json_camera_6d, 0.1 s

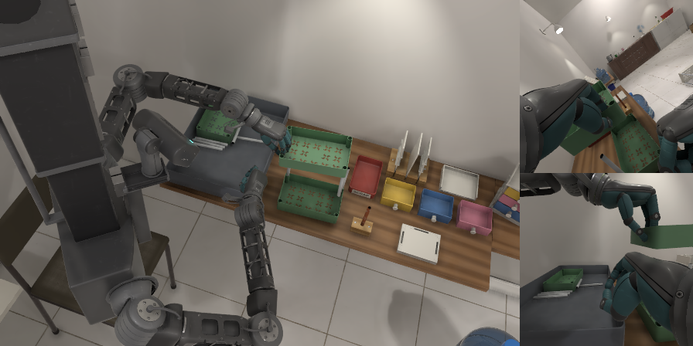R -49 15 1706, -34 -11 93, 58 -80 12, 0, tips 17 39 106, 19 55 107, 6 44 69, -10 41 62. L 67 -66 1637, 32 68 66, -87 -7 49, 0, tips 14 -41 123, 20 -54 125, 3 -52 125, -13 -51 121. Base. Camera 1500, 6 -61 -79
{"right": {"position": [-0.049, 0.015, 1.706], "rotation": [-0.736, -0.587, -0.338, 0.583, -0.803, 0.124], "gripper": 0.000, "thumb": [0.017, 0.039, 0.106], "index": [0.019, 0.055, 0.107], "middle": [0.006, 0.044, 0.069], "ring": [-0.010, 0.041, 0.062]}, "left": {"position": [0.067, -0.066, 1.637], "rotation": [-0.381, 0.729, -0.568, -0.867, -0.068, 0.494], "gripper": 0.000, "thumb": [0.014, -0.041, 0.123], "index": [0.020, -0.054, 0.125], "middle": [0.003, -0.052, 0.125], "ring": [-0.013, -0.051, 0.121]}, "base": [0.000, 0.000, 0.000]}

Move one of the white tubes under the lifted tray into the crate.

{"right": {"position": [-0.034, 0.026, 1.703], "rotation": [-0.646, -0.655, -0.393, 0.678, -0.728, 0.098], "gripper": 0.015, "thumb": [0.017, 0.025, 0.108], "index": [0.017, 0.069, 0.108], "middle": [0.006, 0.044, 0.071], "ring": [-0.010, 0.040, 0.065]}, "left": {"position": [0.040, -0.085, 1.657], "rotation": [-0.396, 0.714, -0.577, -0.866, -0.082, 0.493], "gripper": 0.000, "thumb": [0.016, -0.078, 0.102], "index": [0.018, -0.026, 0.109], "middle": [0.005, -0.042, 0.119], "ring": [-0.012, -0.045, 0.118]}, "base": [0.000, 0.000, 0.000]}
